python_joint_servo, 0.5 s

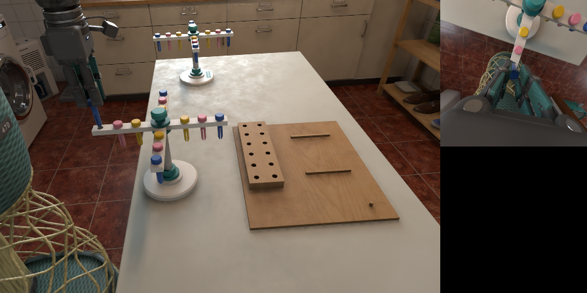R joints 148 27 62 137 -49 -61 85, 403 -3 266, 0 0 -100, 0 -100 0, 17. Torso joints 589. Base. Camera 624 -602 573, 6 78 -62, 99 -10 -2
arm.servo_j([2.577, 0.471, 1.083, 2.389, -0.850, -1.061, 1.490])
arm.gripper.move(0.017)
torso.move(0.589)
base.move(0.000, 0.000, 0.000)

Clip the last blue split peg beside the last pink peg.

arm.servo_j([2.566, 0.452, 1.057, 2.407, -0.882, -1.020, 1.508])
arm.gripper.move(0.000)
